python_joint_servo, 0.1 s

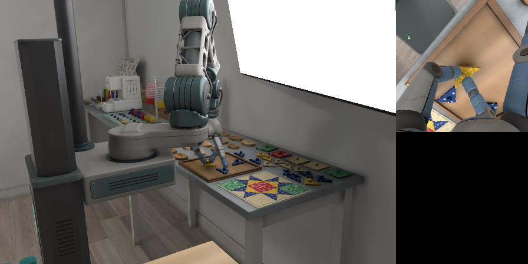R joints 25 -71 22 134 -3 26 47, 387 131 43, -6 0 -100, 100 1 -6, 9, tips 0 -15 158, 122 0 140, 0 14 158, -120 0 142. Torso joints 569. Base. Camera -244 -963 465, 46 85 -24, 87 -48 -3
arm.servo_j([0.442, -1.243, 0.377, 2.346, -0.044, 0.460, 0.814])
arm.gripper.move(0.009)
arm.move_thumb(0.000, -0.015, 0.158)
arm.move_index(0.122, 0.000, 0.140)
arm.move_middle(0.000, 0.014, 0.158)
arm.move_ring(-0.120, 0.000, 0.142)
torso.move(0.569)
base.move(0.000, 0.000, 0.000)

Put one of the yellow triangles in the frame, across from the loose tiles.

arm.servo_j([0.440, -1.241, 0.407, 2.346, -0.042, 0.429, 0.812])
arm.gripper.move(0.000)
arm.move_thumb(0.000, -0.013, 0.158)
arm.move_middle(0.000, 0.010, 0.157)
base.move(0.000, 0.000, 0.001)
